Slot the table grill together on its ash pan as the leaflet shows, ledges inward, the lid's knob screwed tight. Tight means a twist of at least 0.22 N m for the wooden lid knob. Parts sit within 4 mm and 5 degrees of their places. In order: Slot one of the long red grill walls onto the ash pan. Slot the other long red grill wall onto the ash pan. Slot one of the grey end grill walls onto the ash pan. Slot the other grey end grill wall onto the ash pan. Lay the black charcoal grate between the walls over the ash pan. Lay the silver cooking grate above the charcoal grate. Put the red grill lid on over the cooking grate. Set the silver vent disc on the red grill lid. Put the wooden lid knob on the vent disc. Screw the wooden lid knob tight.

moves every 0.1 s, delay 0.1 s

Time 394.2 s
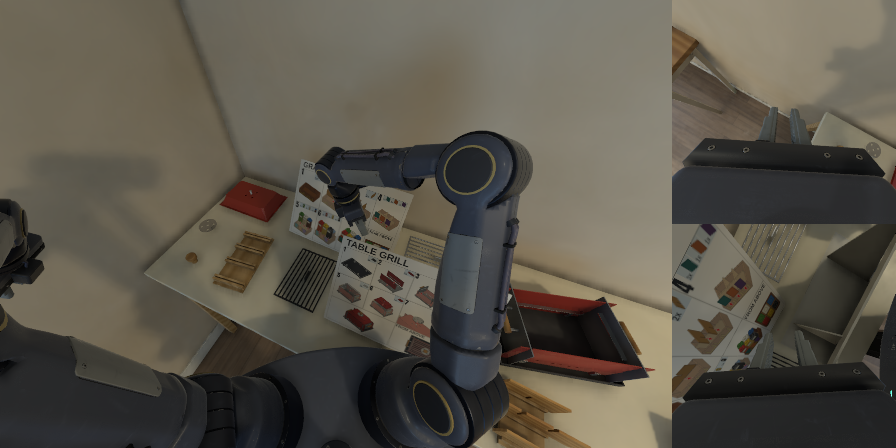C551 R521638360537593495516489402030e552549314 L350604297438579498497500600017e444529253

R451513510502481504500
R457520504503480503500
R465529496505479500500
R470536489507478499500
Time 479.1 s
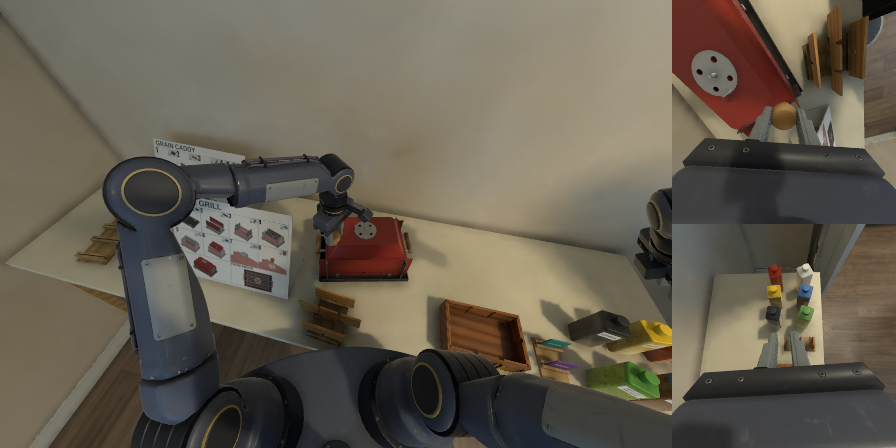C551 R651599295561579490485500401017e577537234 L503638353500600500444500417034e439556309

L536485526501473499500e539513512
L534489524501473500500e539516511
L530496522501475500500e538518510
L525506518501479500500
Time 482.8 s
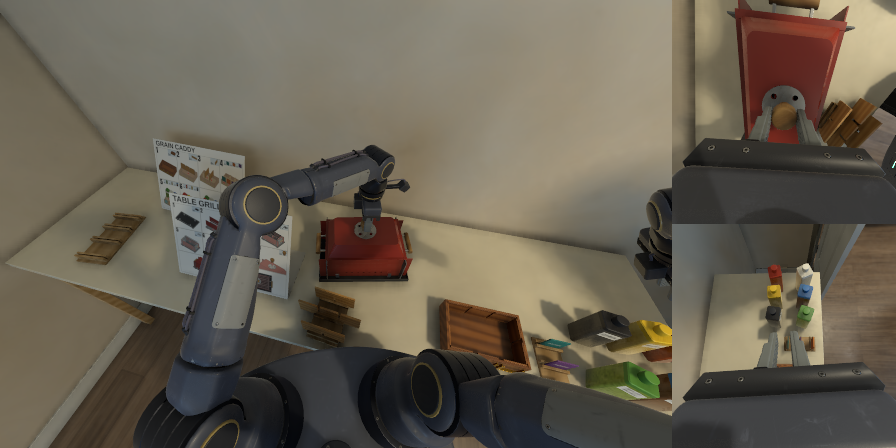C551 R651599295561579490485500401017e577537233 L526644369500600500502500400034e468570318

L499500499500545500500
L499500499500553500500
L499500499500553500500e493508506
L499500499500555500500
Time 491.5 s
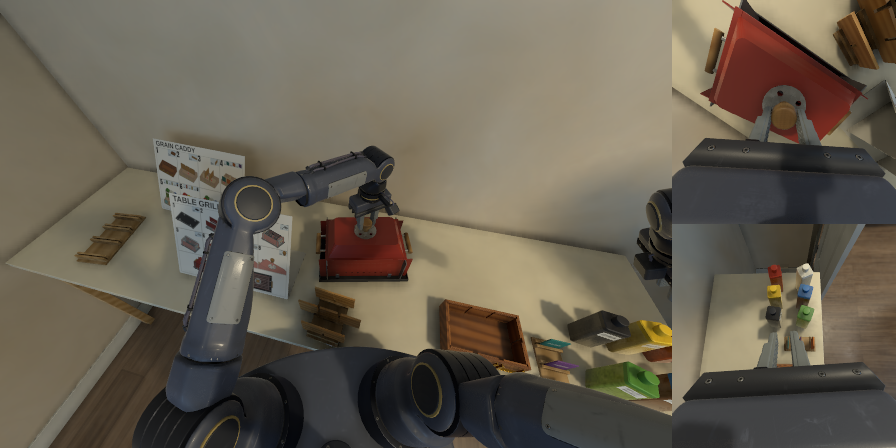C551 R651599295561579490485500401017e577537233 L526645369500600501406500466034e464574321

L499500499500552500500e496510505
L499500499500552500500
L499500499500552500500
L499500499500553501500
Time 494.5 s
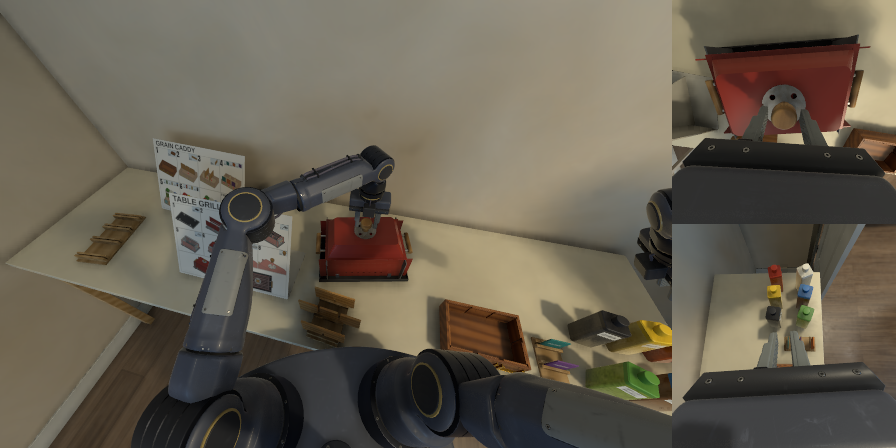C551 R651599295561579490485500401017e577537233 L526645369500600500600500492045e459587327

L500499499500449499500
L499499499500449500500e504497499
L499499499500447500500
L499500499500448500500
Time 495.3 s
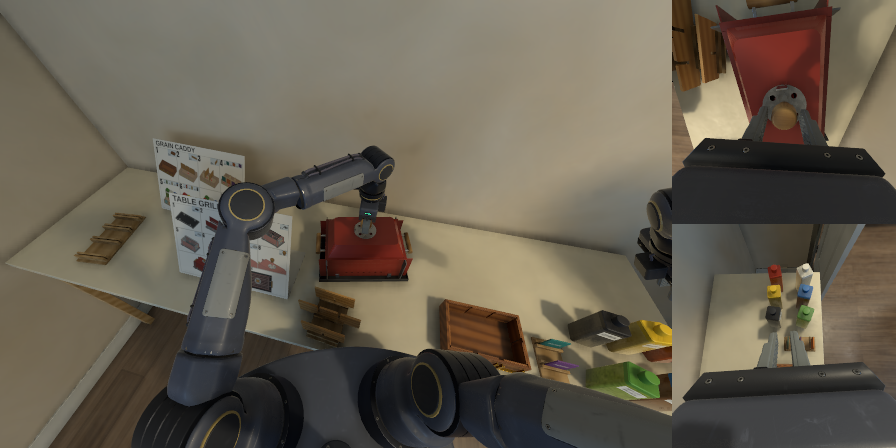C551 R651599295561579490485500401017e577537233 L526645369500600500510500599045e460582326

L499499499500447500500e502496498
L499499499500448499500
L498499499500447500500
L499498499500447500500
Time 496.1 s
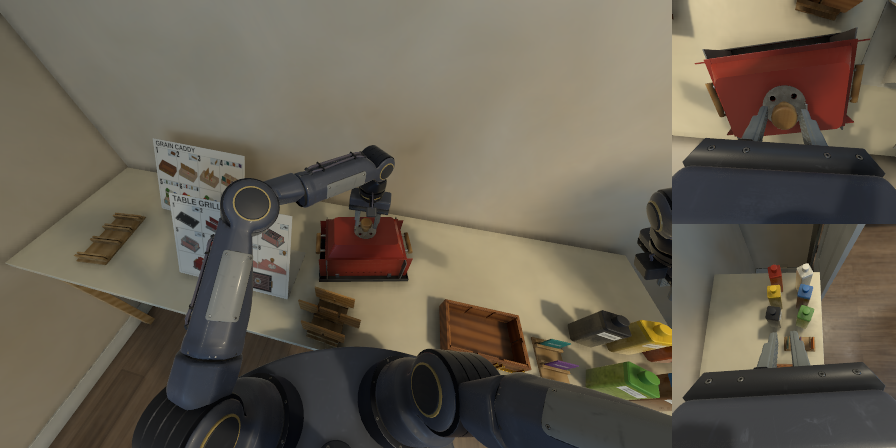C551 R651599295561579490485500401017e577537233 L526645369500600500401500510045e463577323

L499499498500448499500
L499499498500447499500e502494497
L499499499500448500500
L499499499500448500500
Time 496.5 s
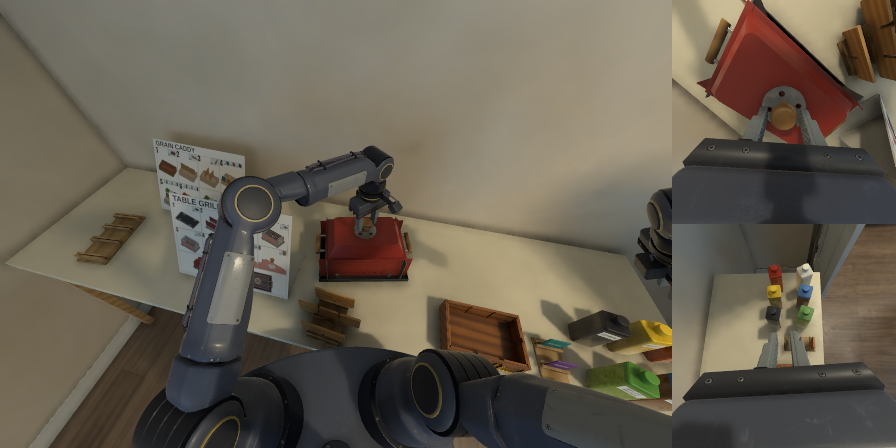C551 R651599295561579490485500401017e577537233 L526645369500600500423500436045e464574321

L499499499501449500500e505494496
L499499499500447500500
L499499499500449500500
L500499499500461500500
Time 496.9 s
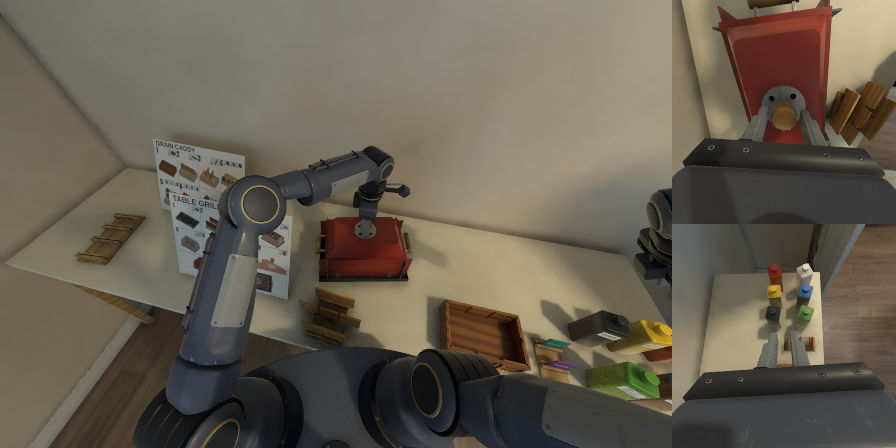C551 R651599295561579490485500401017e577537233 L526645369500600500490500400045e467571319

L499499499500481500500
L499499499
L499499499501500500500
L499499499501500500460
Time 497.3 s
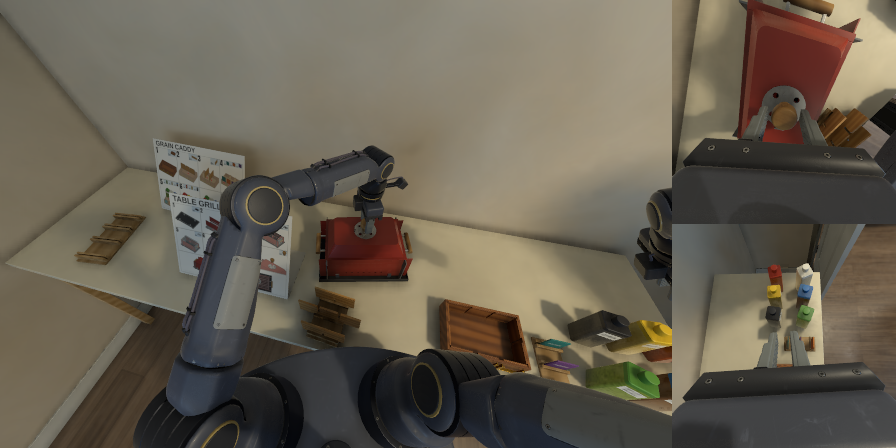C551 R651599295561579490485500401017e577537233 L526645369500600500516500401045e468570318

L499499499500500500460
L499499498500500500460
hold
L499499499500500499461
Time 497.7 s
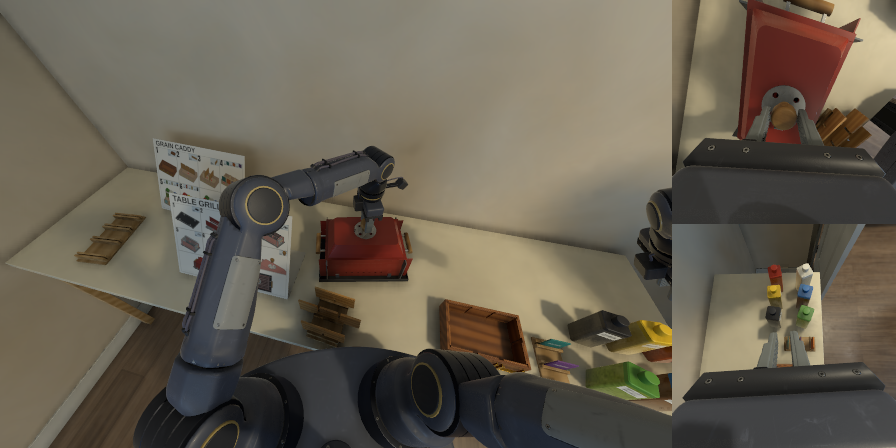C551 R651599295561579490485500401017e577537233 L526645369500600500517500401035e468570318

hold
L499499499500512500500e497504503
L499499499500533500500
L499499499500547500500
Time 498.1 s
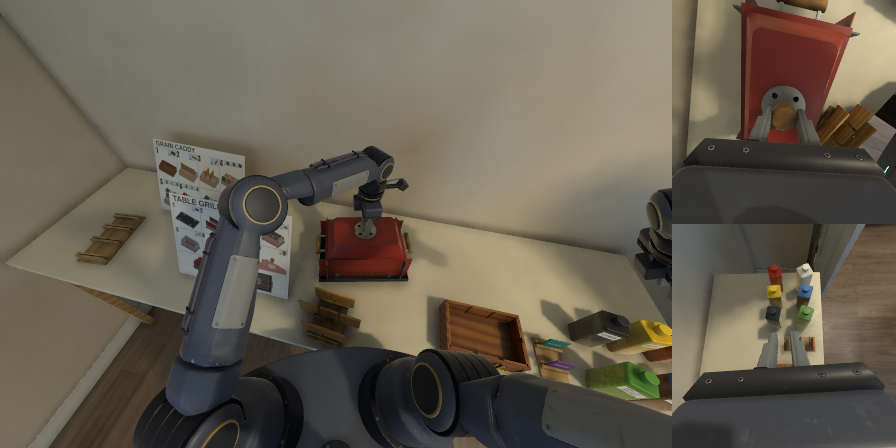C551 R651599295561579490485500401017e577537233 L526645369500600500503500400034e468570318

L499499499500551500500
L499499499500553500500e494509506
L499499499500553500500
L499499499500552500500
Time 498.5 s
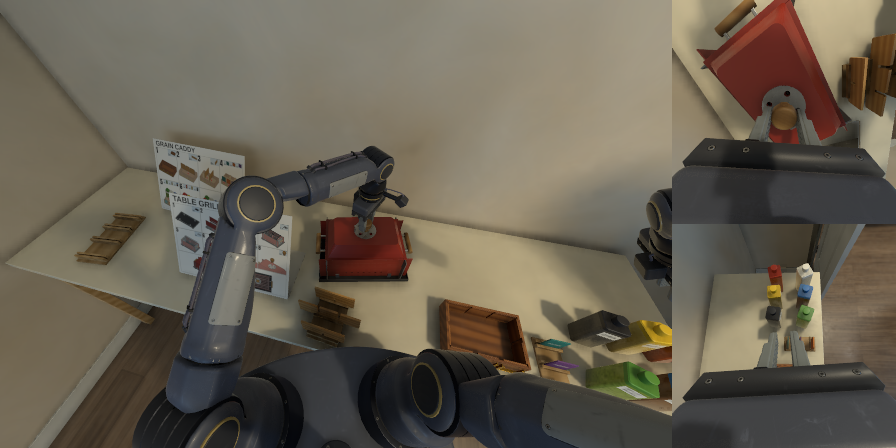C551 R651599295561579490485500401017e577537233 L526645369500600500433500426034e465573320

L499499499500553500500
L499499499500552500500
L499499499500552500500e496509505
L499499499500552500500
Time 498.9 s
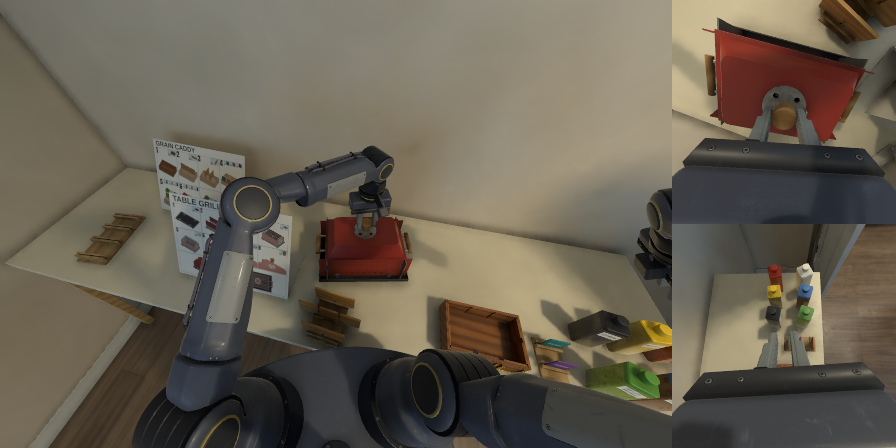C551 R651599295561579490485500401017e577537233 L526645369500600500400500496034e464575322

L499499499500551500500
L499499499500552500500
L499499499500552500500e497508504
L499499499500553500500
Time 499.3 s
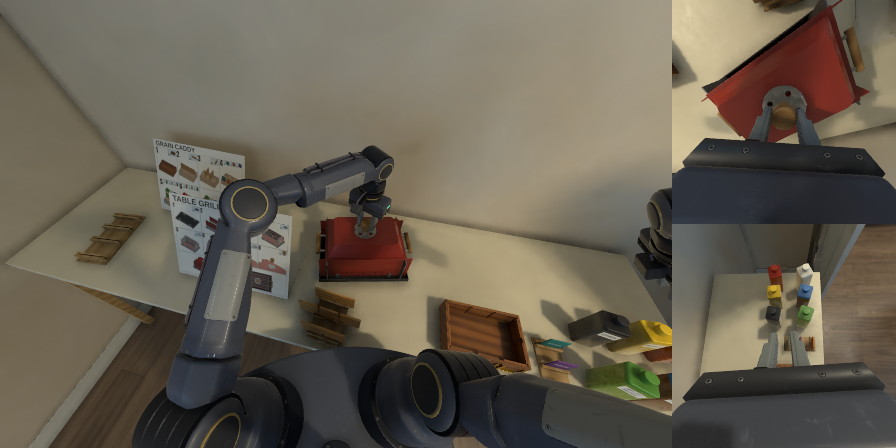C551 R651599295561579490485500401017e577537233 L526645369500600500425500566034e462578324

L499499498500553500500
L499499498500553500500e498507503
L499499498500553500500
L499499499500552500500
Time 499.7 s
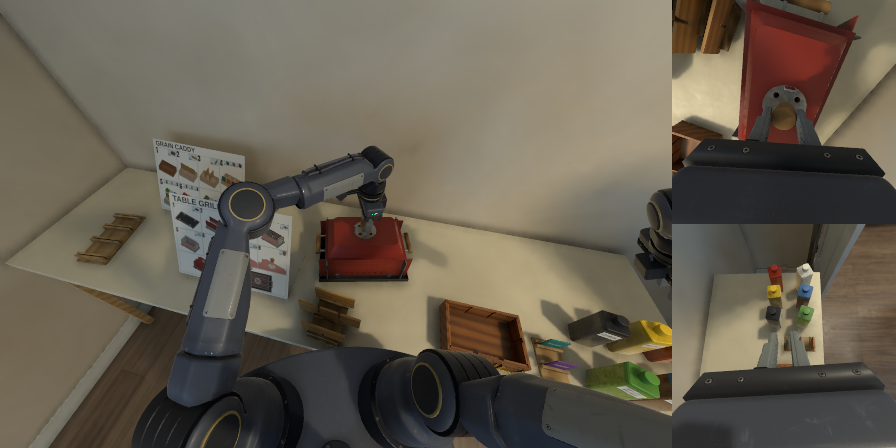C551 R651599295561579490485500401017e577537233 L526645369500600500494500600034e461581325

L499499499500553500500e498508503
L499499499500551500500
L499499499500551500500
L499499499500553500500
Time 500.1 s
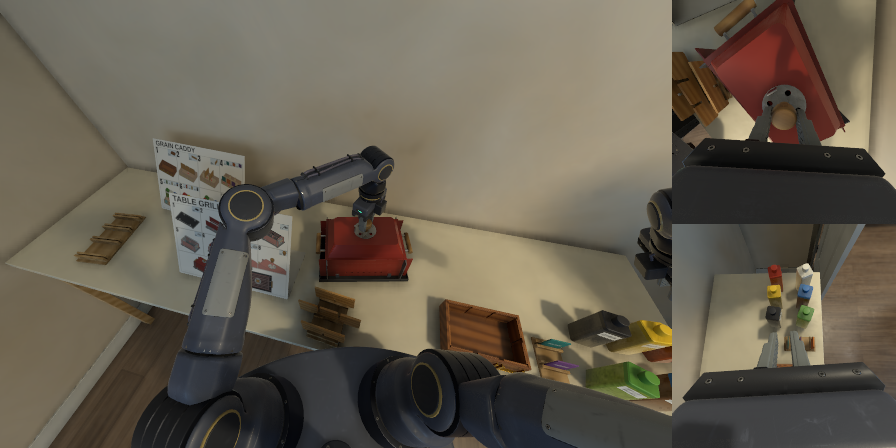C551 R651599295561579490485500401017e577537233 L526645369500600500566500575034e460584326

L499499499500553500500e499508503
L499499499500552500500
L500499499500553500500
L500499499500541500500
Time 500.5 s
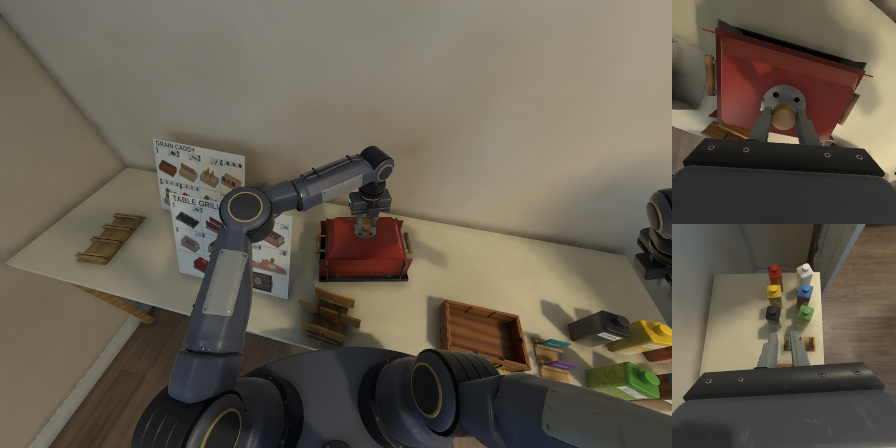C551 R651599295561579490485500401017e577537233 L526645369500600500600500506034e459587327

L499499498500519500500
L499499498500505500500
hold
L499499499
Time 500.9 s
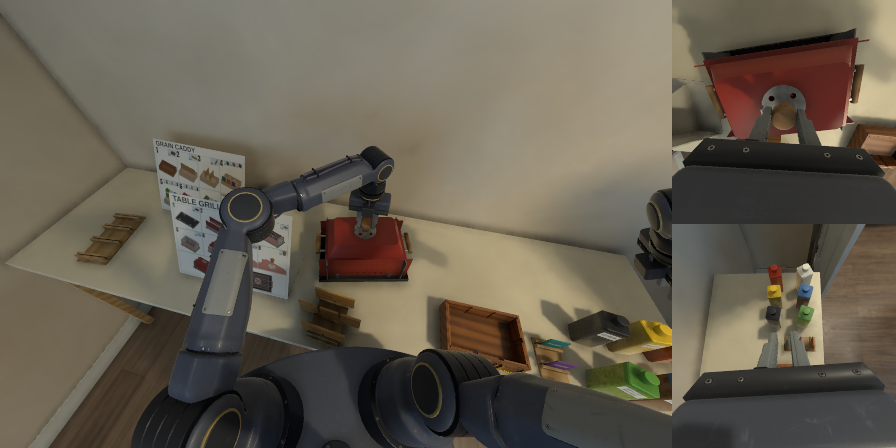C551 R651599295561579490485500401017e577537233 L526645369500600500598500479034e459587327

hold
L499499499500500500511
hold
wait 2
L499499499500488500500
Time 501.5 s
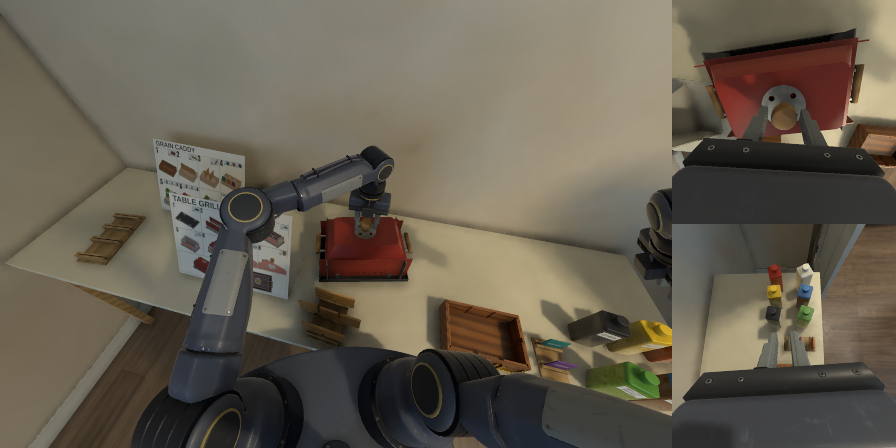C551 R651599295561579490485500401017e577537233 L526645369500600500598500479045e459587327

L499499499500467500500e499500499
L499499499501453500500
L499500499501448500500
L500499498500449500500e501496498
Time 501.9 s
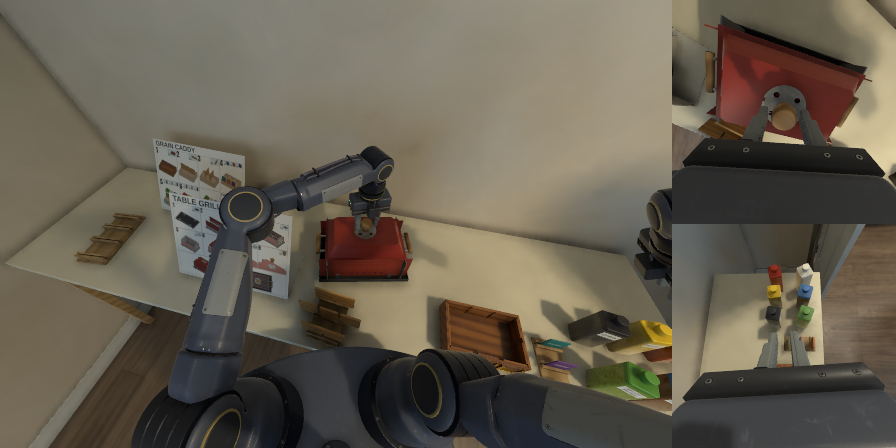C551 R651599295561579490485500401017e577537233 L526645369500600500595500530045e459586327

L500499498500449499500
L499499499500447500500
L499499499500447500500
L499499499500449500500e502497498
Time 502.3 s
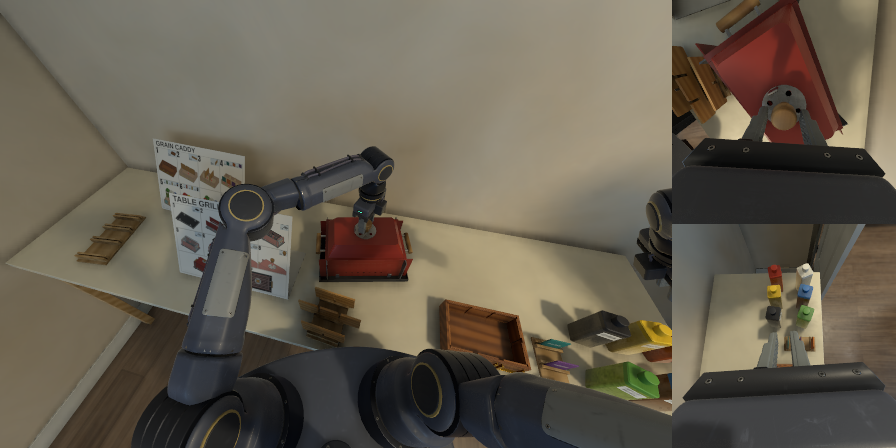C551 R651599295561579490485500401017e577537233 L526645369500600500547500588045e460584326

L499499499500447500500
L499499499500447500500
L499499499500448499500
L499499498500448499500e501495498
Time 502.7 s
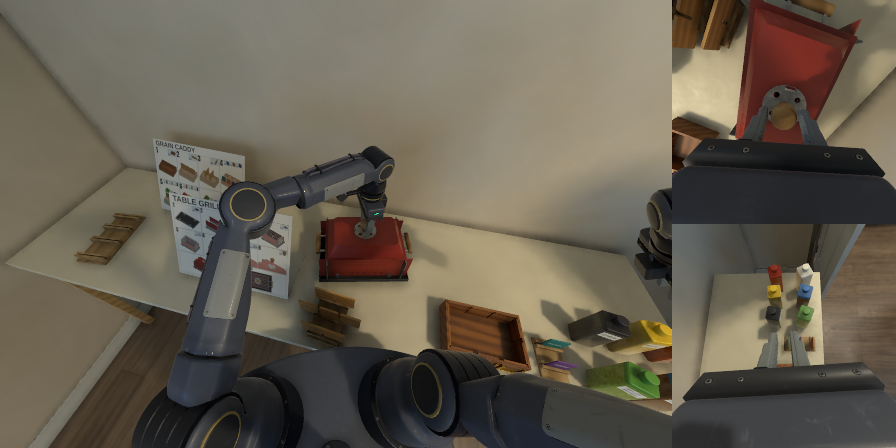C551 R651599295561579490485500401017e577537233 L526645369500600500471500596045e461581325

L499499499500448500500
L499499499500447500500
L499499499500448500500e503496498
L499499498500448500500
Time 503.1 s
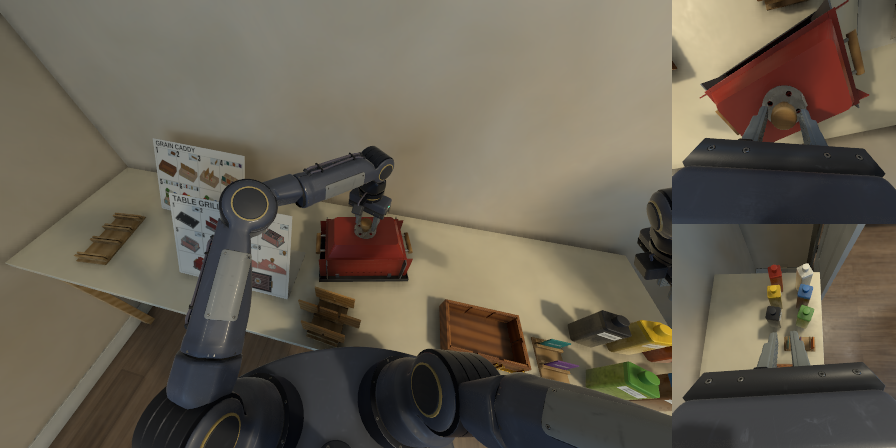C551 R651599295561579490485500401017e577537233 L526645369500600500412500547045e462578324

L499499499500448500500
L499499499500449500500
L499499499500448500500e503495496
L499499499500447499500
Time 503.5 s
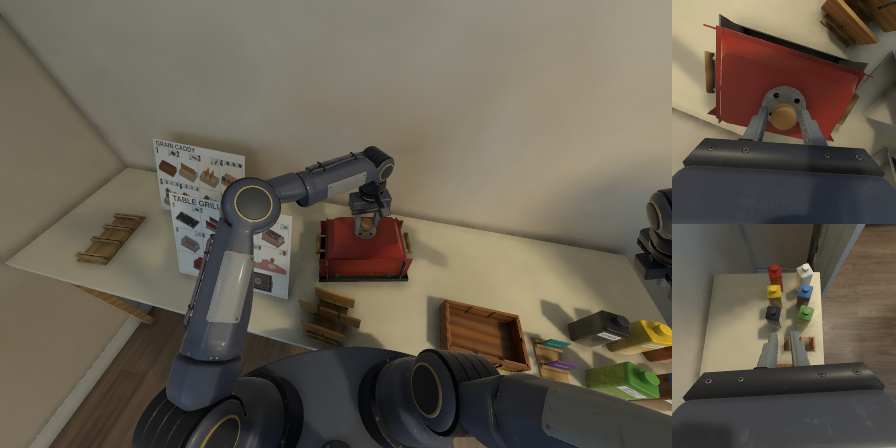C551 R651599295561579490485500401017e577537233 L526645369500600500404500472045e464576322

L499499499500448499500
L499499499500448500500e505495496
L499499499500448500500
L499499499501448500500
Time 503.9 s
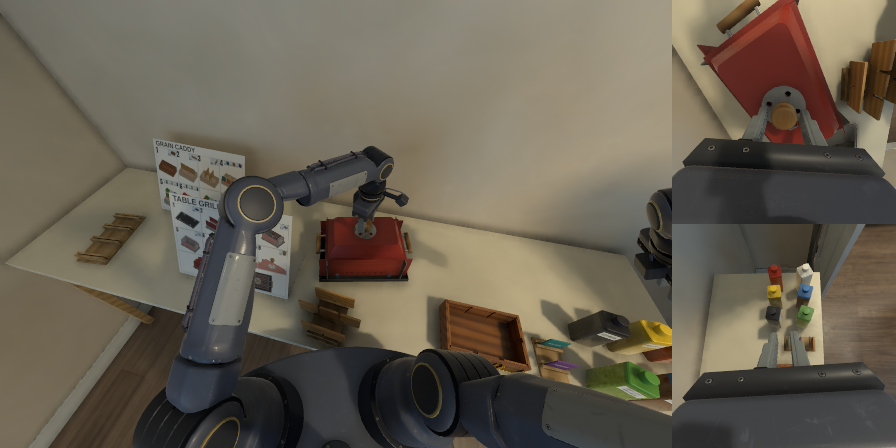C551 R651599295561579490485500401017e577537233 L526645369500600500452500412045e465573320

L499499498500448500500
L500499498500460500500e504497498
L499499500500481500500
hold
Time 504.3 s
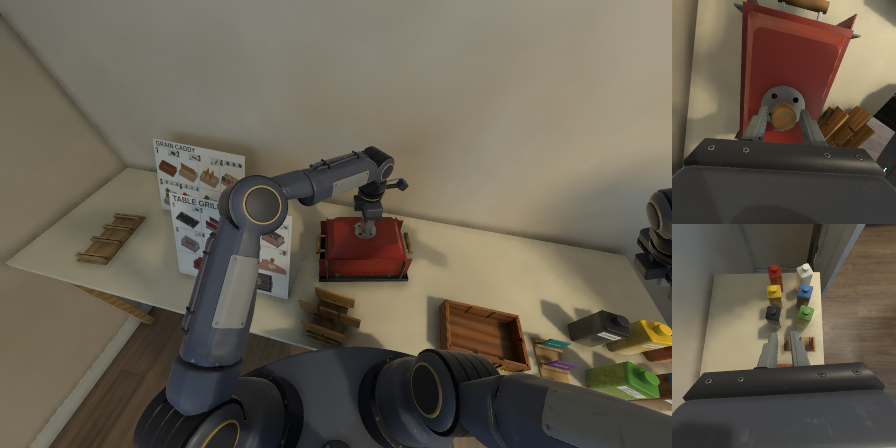C551 R651599295561579490485500401017e577537233 L526645369500600500515500401045e468571319

hold
L499499498501500500460
L499499498501500500460
L500499499500501500460
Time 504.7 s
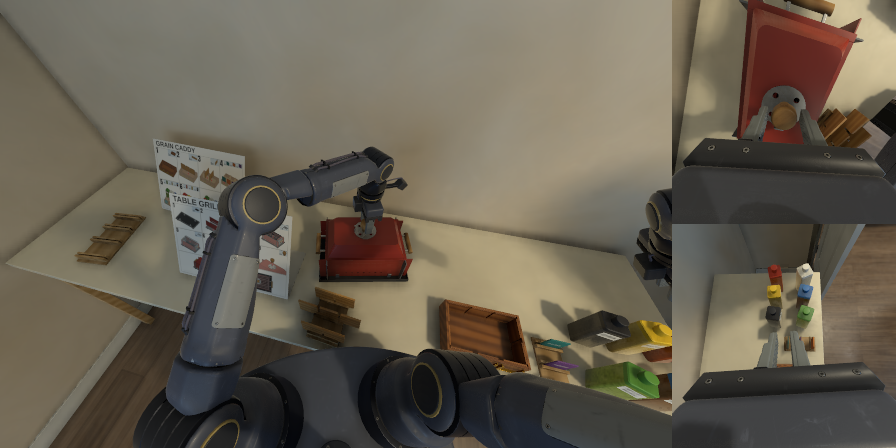C551 R651599295561579490485500401017e577537233 L526645369500600500517500401045e467571319

hold
L499499499
L499499499500500500465
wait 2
L499499499500511500500
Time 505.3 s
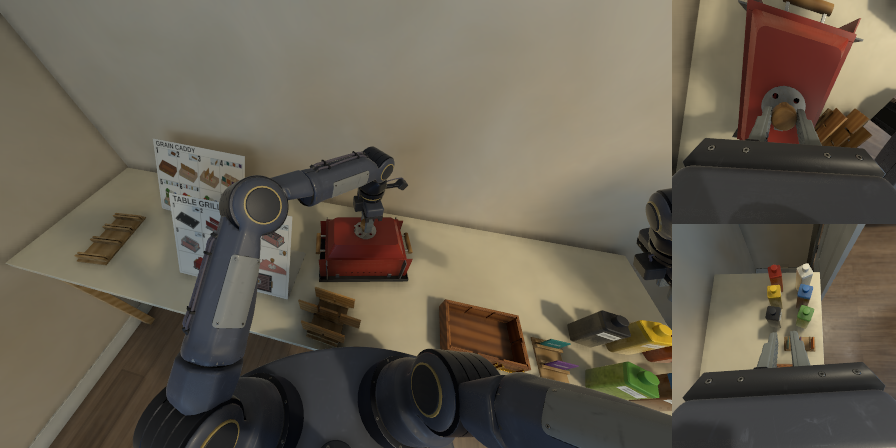C551 R651599295561579490485500401017e577537233 L526645369500600500516500401034e468571319

L499499499500532500500
L499499499500547500500
L499499499500551500500
L499499499500552500500e494508505
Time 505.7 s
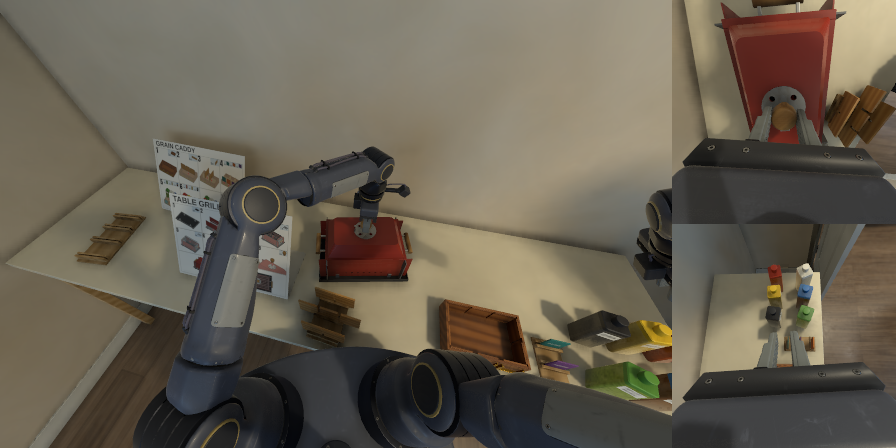C551 R651599295561579490485500401017e577537233 L526645369500600500475500403034e467572320

L499499499500552500500
L499499499500552500500
L499499499500552500500e495508505
L499499499500552500500
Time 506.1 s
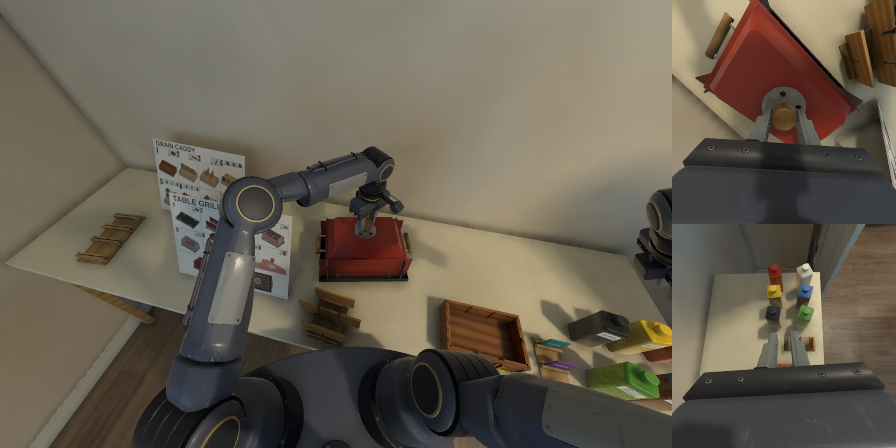C551 R651599295561579490485500401017e577537233 L526645369500600500414500448034e464574321

L499499499500552500500
L499499498500552500500
L499499498500552500500e497509505
L499499499500551500500
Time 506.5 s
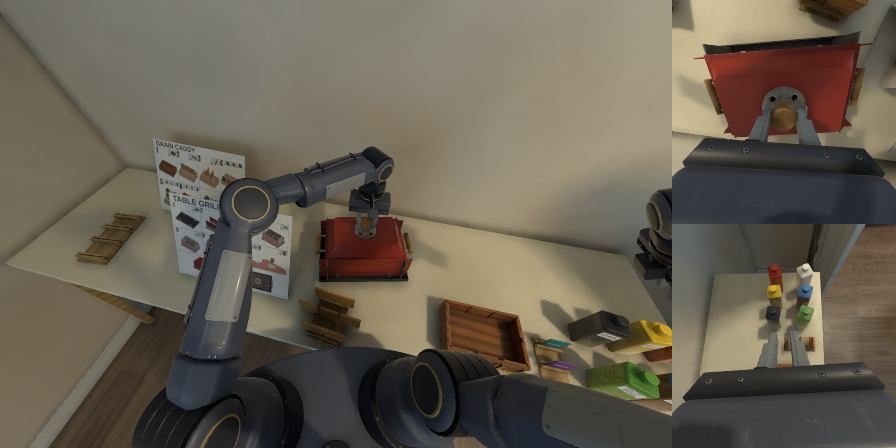C551 R651599295561579490485500401017e577537233 L526645369500600500403500525034e462577323

L500499499500552500500
L500499499500553500500
L500499499500552500500e498509504
L499499499500552500500
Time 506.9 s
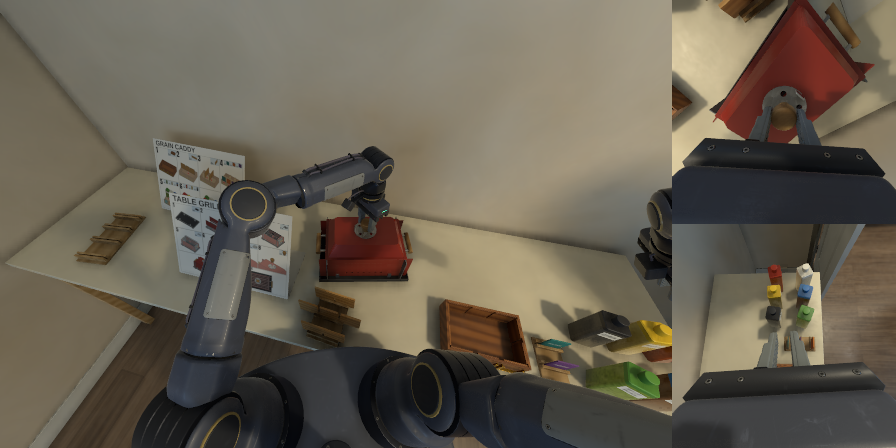C551 R651599295561579490485500401017e577537233 L526645369500600500448500586034e461580325

L499499498500551500500
L499499498500551500500
L499499498500552500500e498507503
L499499499500552500500
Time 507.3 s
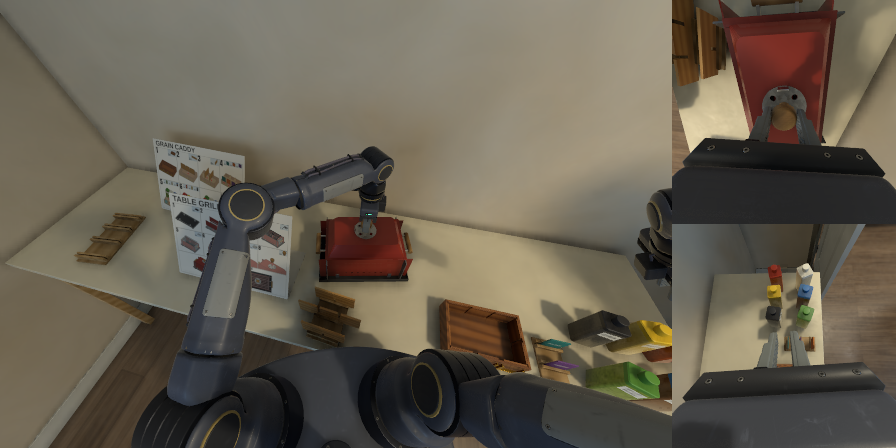C551 R651599295561579490485500401017e577537233 L526645369500600500524500597034e460583326

L499499499500553500500
L499499499500553500500
L499499499500551500500e499508502
L499499499500553500500
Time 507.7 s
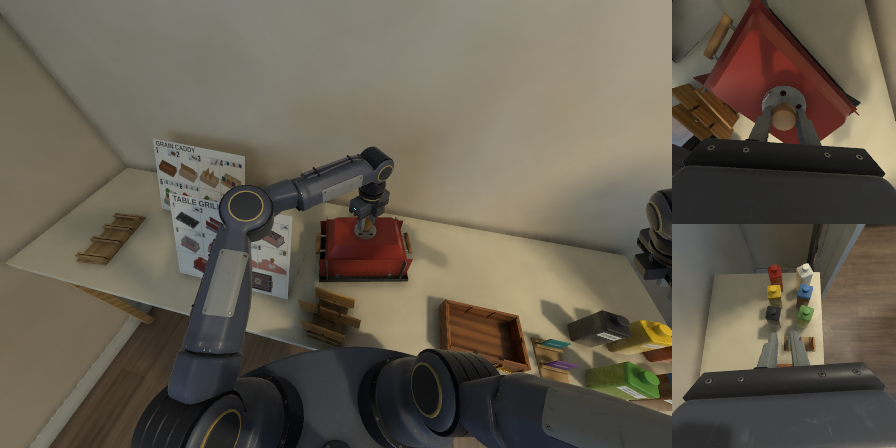C551 R651599295561579490485500401017e577537233 L526646369500600500585500553034e460585327

L499499498500552500500
L499499498500541500500
L499499499500519500500
hold
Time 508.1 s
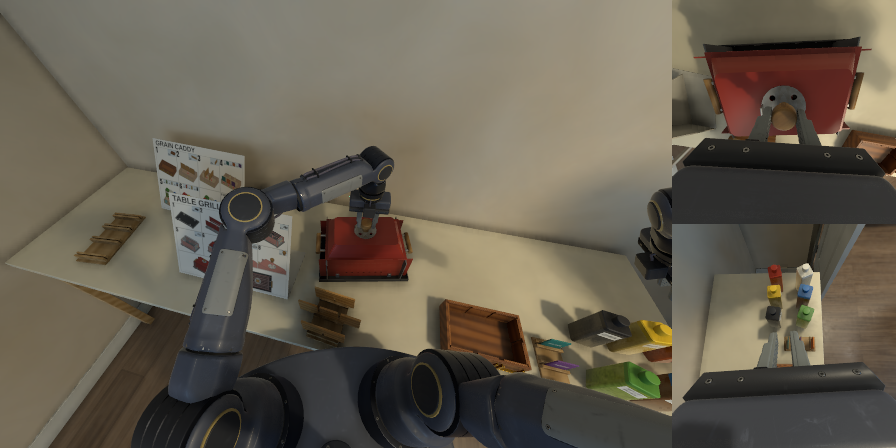C551 R651599295561579490485500401017e577537233 L526645369500600500599500483034e459587327

hold
L499499499500500500511
hold
hold
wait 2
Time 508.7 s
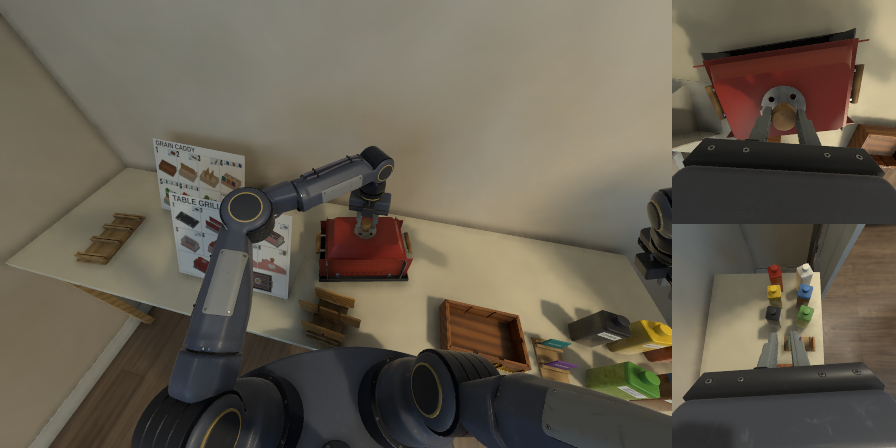C551 R651599295561579490485500401017e577537233 L526645369500600500598500479034e459587327

hold
L499499498500496500500
L499499498500478500500e500501501
L499499499500459500500
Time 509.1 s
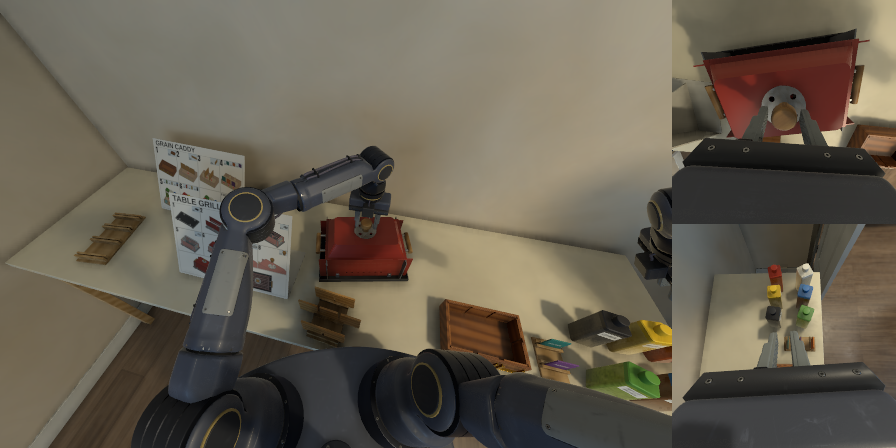C551 R651599295561579490485500401017e577537233 L526645369500600500598500481045e459587327

L499499499500450500500
L499499499501449500500e501496498
L499499499501447500500
L499499499500447500500
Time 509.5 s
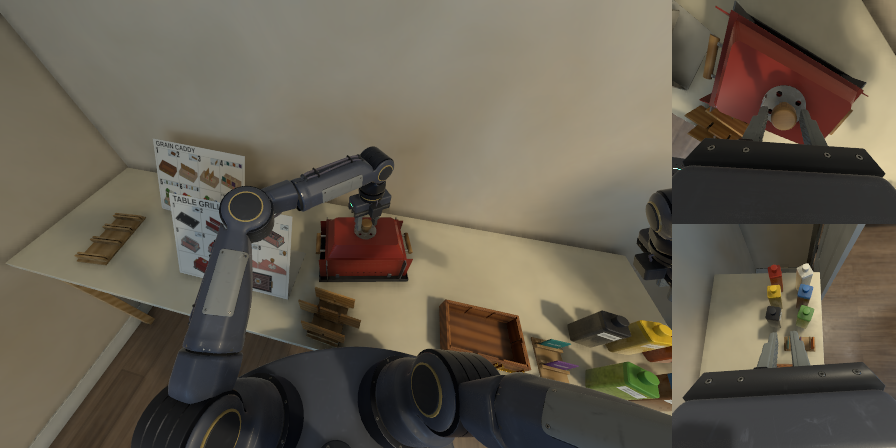C551 R651599295561579490485500401017e577537233 L526645369500600500588500547045e459586327

L500499499500449500500
L499499498500449499500e501496499
L499499499500448499500
L499499499500448500500
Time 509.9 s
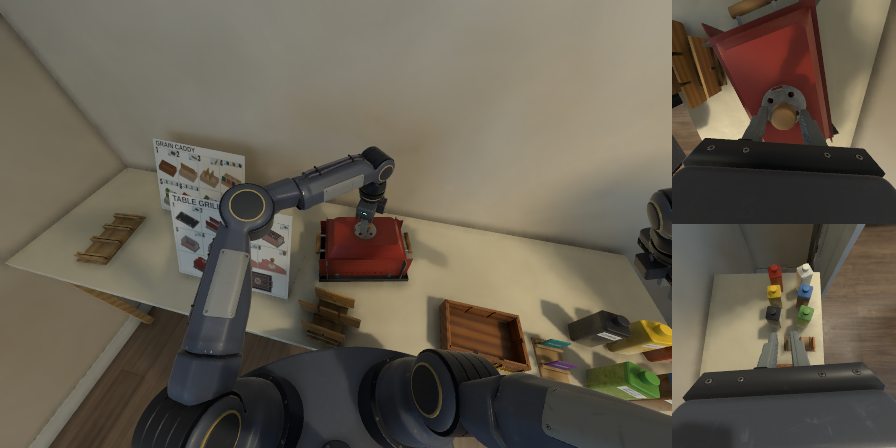C551 R651599295561579490485500401017e577537233 L526645369500600500528500596045e460583326

L499499499500448500500e503495498
L499499499500448500500
L499499499500448500500
L499499499500449500500
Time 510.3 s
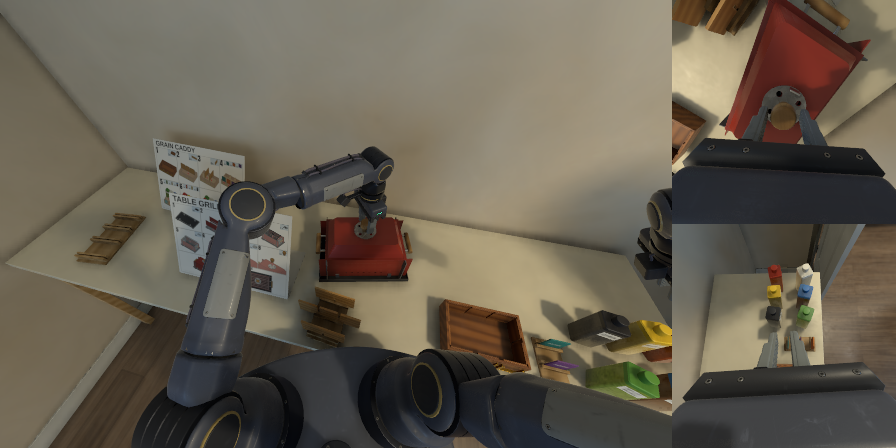C551 R651599295561579490485500401017e577537233 L526645369500600500452500588045e461581325

L499499499500447499500e502496498
L499499498500448500500
L499499498500449500500
L499499499500447500500
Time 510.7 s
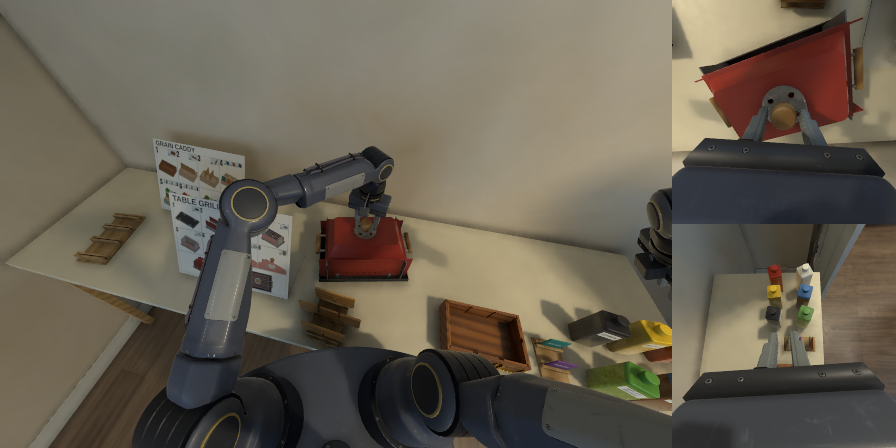C551 R651599295561579490485500401017e577537233 L526645369500600500405500530045e462578323

L499499499500447500500e502496497
L499499499500447500500
L499499499500448499500
L499499499501448499500
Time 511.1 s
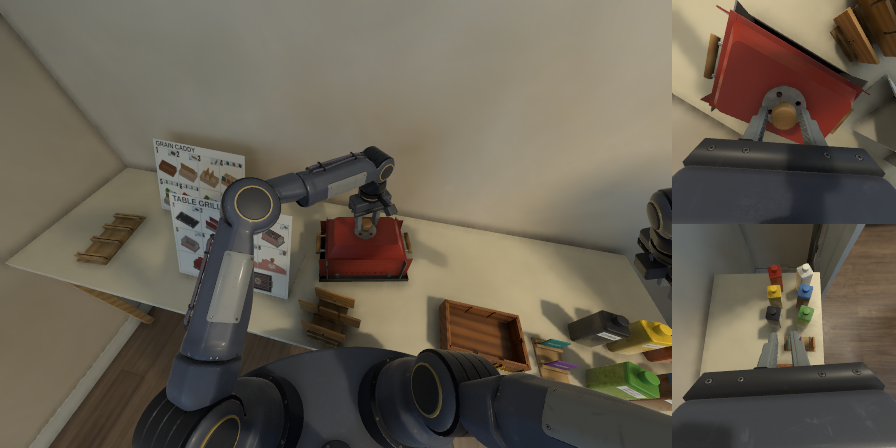C551 R651599295561579490485500401017e577537233 L526645369500600500412499453045e464575322

L499499499500447500500e505494496
L499499499500448500500
L499500499500449500500
L499499498500452500500e505496496
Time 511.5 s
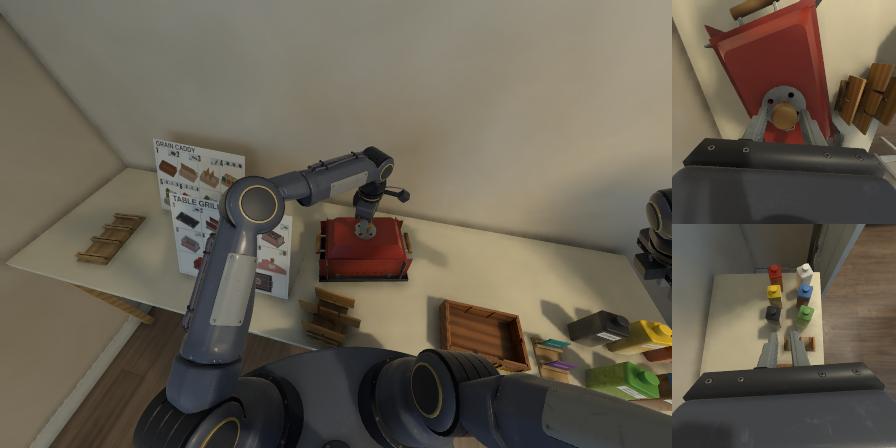C551 R651599295561579490485500401017e577537233 L526646369500600500470500404045e466572320

L499499499500470500500
L499499499500489500500
hold
L499499499501500500460
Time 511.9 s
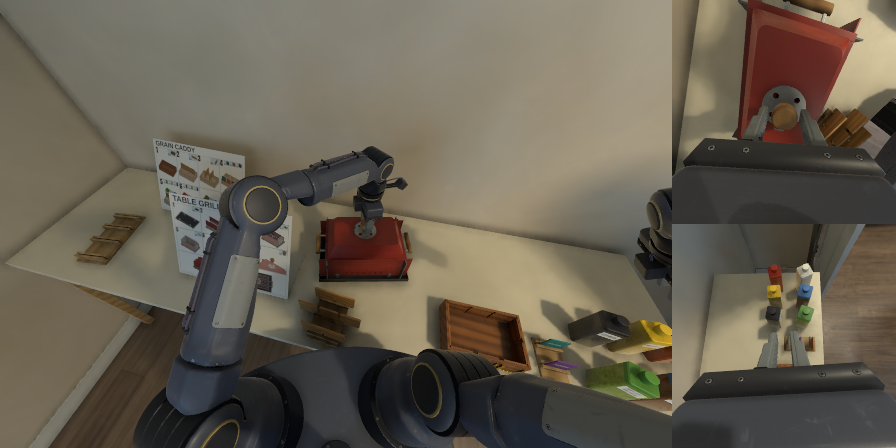C551 R651599295561579490485500401017e577537233 L526645369500600500517500401045e468571319

L499499499501500500460
L499499499500500500460
hold
L499499499500500500460
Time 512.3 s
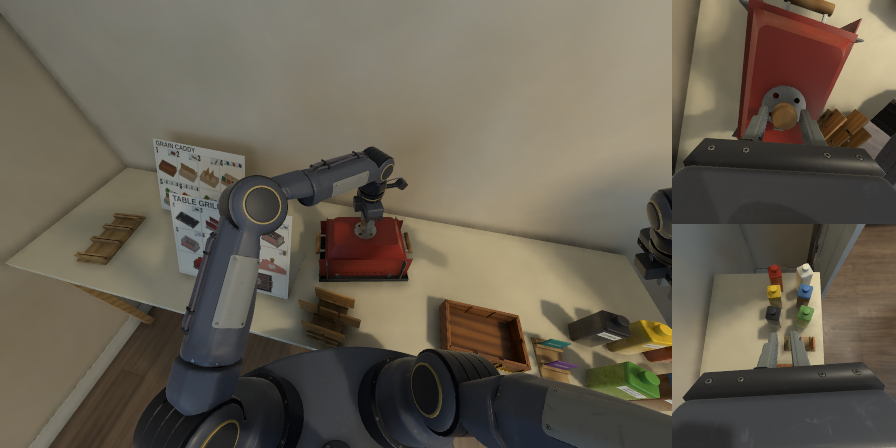C551 R651599295561579490485500401017e577537233 L526645369500600500517500401040e468571319

hold
L499499499500504500500
L499499499500521500500
L499499499500540500500
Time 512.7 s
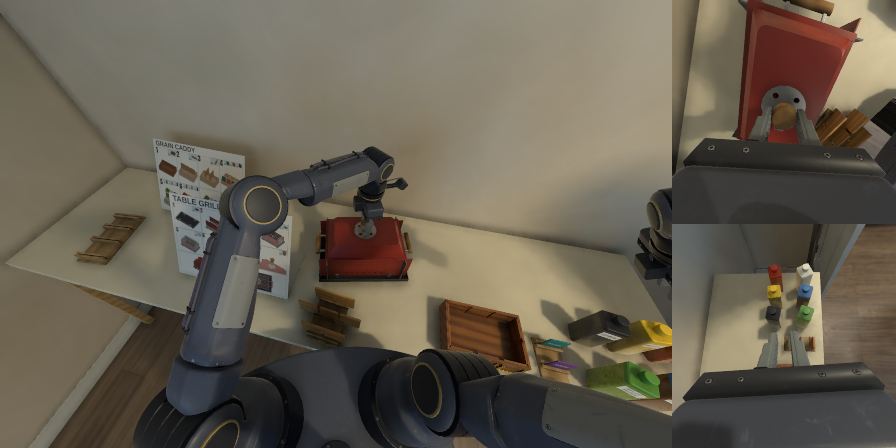C551 R651599295561579490485500401017e577537233 L526645369500600500515500401034e468571319

L499499499500549500500
L499499499500551500500e493508506
L499499499500551500500
L499499499500551500500
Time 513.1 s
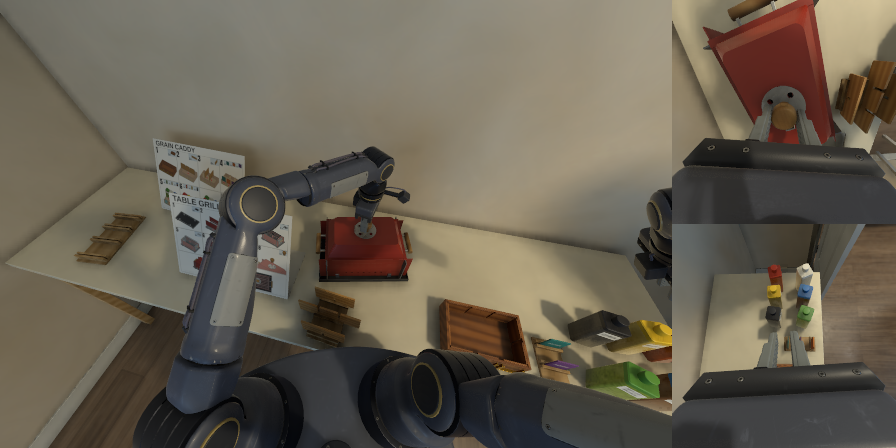C551 R651599295561579490485500401017e577537233 L526645369500600500451500413034e465573320

L499499499500551500500
L499499499500550500500e495509505
L499499499500551500500
L499499498500550500500
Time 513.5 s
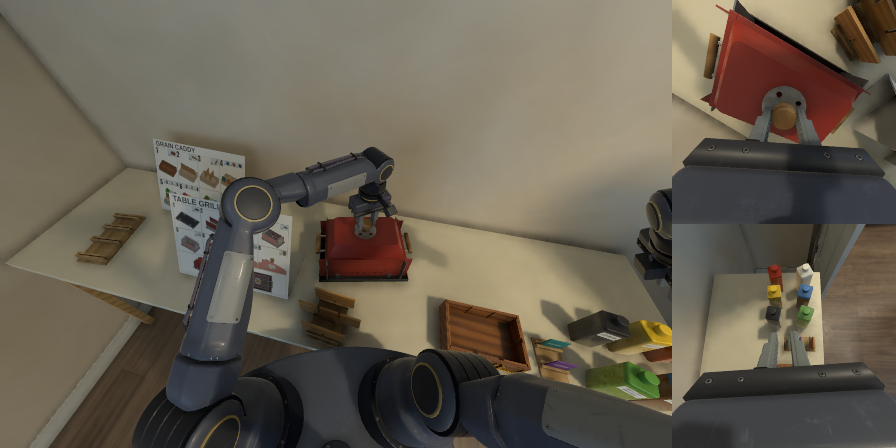C551 R651599295561579490485500401017e577537233 L526645369500600501404500471034e463576322

L499499498500551500500
L499499499500551500500
L499499499500551500500e498509505
L499499499500551500500
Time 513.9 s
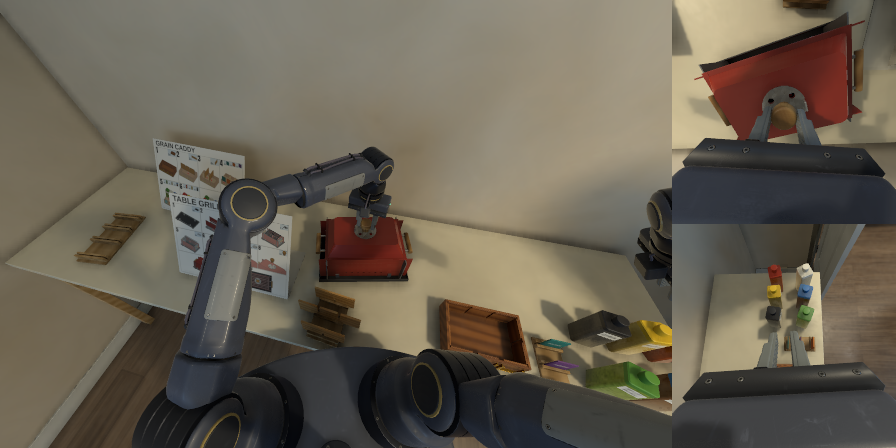C551 R651599295561579490485500401017e577537233 L526645369500600500410500545034e462578324

L499499499500550500500
L499499499500551500500
L499499499500551500500e499508504
L499499499500550500500
